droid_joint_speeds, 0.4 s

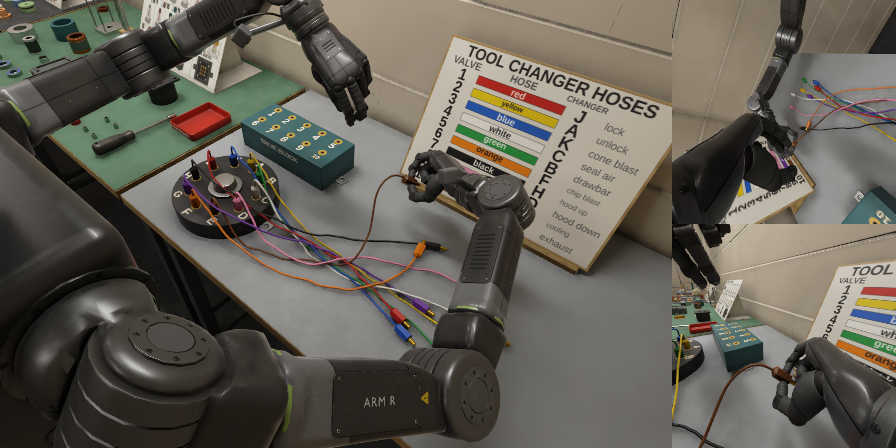R joints 51 31 -35 68 102 -60 -22, 587 -122 98, -13 66 -74, 78 53 33, 4, tips 18 33 106, 19 59 107, 7 44 63, -10 43 56, -22 42 51. L joints 83 19 -57 79 95 -80 -58, 528 -9 245, 33 -11 -94, 31 95 0, 27, tips 15 -26 124, 24 -68 126, 6 -67 125, -10 -40 66, -21 -39 60. Torso joints 314. Base. Camera 17 -406 645, 53 43 -73, 64 -77 0

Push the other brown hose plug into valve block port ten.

[-0.29, 0.05, 0.04, 0.40, 0.02, 0.55, 0.62, 1.00, 0.000, 0.000, 0.000, 0.000, 0.000, 0.000, 0.000, 0.000, 0.000, 0.000, 0.000, 0.000, 0.000, 0.000, 0.000, 0.00, -0.02, 0.00, -0.01, -0.01, 0.01, 0.00, 0.72, 0.000, 0.000, 0.000, 0.000, 0.000, 0.000, 0.000, 0.000, 0.000, 0.000, 0.000, 0.000, 0.000, 0.000, 0.000, 0.002, 0.000, 0.000, 0.000]
